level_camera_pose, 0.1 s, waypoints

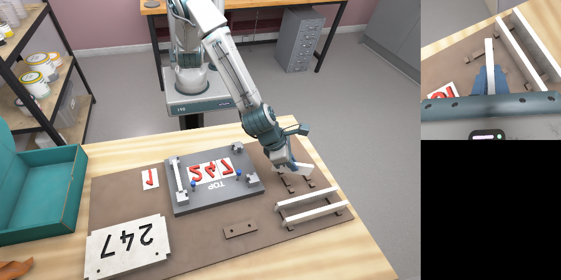R 263 582 403, 61 79 -10, -15 0 -99, 11. Base. Camera 702, 0 76 66, 100 0 0
R566645351561579490485500401011 B500500500

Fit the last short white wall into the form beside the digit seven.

R561644352558579481468500405000
